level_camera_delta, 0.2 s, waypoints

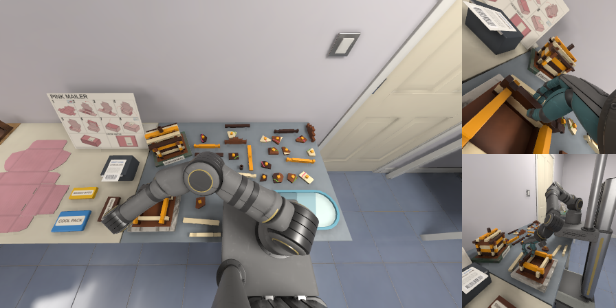R -342 661 201, 0 100 9, -1 -9 100, 22, tips 12 22 105, 18 56 106, 3 57 105. Base. Head 0 58. Camera 745, 0 85 53, 100 0 0

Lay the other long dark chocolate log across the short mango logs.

R500496500t500500500i500500500m500500500 B500500500
